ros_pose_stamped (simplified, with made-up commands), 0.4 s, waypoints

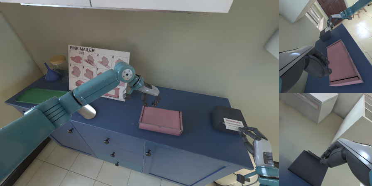R 483 -392 878, 93 12 -33, 34 -3 94, 0, tips 15 39 125, 21 54 126, 4 55 126. L 529 28 922, 1 -3 -100, -31 95 -3, 15, tips 15 -32 124, 21 -61 125, 4 -62 126. Base. Head 10 44. Camera 151 14 1361, 71 13 -69, 18 -98 0
right_pose: {position: {x: 0.4833, y: -0.3923, z: 0.8781}, orientation: {x: 0.561, y: 0.594, z: 0.448, w: 0.364}}
right_gripper: {position: 0.0000}
right_thumb: {thumb_x: 0.0155, thumb_y: 0.0394, thumb_z: 0.1250}
right_index: {index_x: 0.0211, index_y: 0.0538, index_z: 0.1264}
right_middle: {middle_x: 0.0040, middle_y: 0.0547, middle_z: 0.1260}
left_pose: {position: {x: 0.5291, y: 0.0278, z: 0.9218}, orientation: {x: -0.159, y: 0.987, z: -0.014, w: 0.003}}
left_gripper: {position: 0.0153}
left_thumb: {thumb_x: 0.0149, thumb_y: -0.0315, thumb_z: 0.1244}
left_index: {index_x: 0.0213, index_y: -0.0614, index_z: 0.1250}
left_middle: {middle_x: 0.0041, middle_y: -0.0622, middle_z: 0.1256}
base: {forward: 0.0000, left: 0.0000, turn_left: 0.000}
head: {pan: 0.176, tilt: 0.767}

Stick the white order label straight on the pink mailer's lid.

right_pose: {position: {x: 0.4837, y: -0.3923, z: 0.8777}, orientation: {x: 0.561, y: 0.594, z: 0.447, w: 0.364}}
right_gripper: {position: 0.0005}
right_thumb: {thumb_x: 0.0209, thumb_y: 0.0788, thumb_z: 0.1014}
right_index: {index_x: 0.0190, index_y: 0.0260, index_z: 0.1102}
right_middle: {middle_x: 0.0049, middle_y: 0.0411, middle_z: 0.1171}
left_pose: {position: {x: 0.5292, y: 0.0278, z: 0.9217}, orientation: {x: -0.159, y: 0.987, z: -0.014, w: 0.003}}
left_gripper: {position: 0.0150}
left_thumb: {thumb_x: 0.0146, thumb_y: -0.0318, thumb_z: 0.1244}
left_middle: {middle_x: 0.0041, middle_y: -0.0621, middle_z: 0.1257}
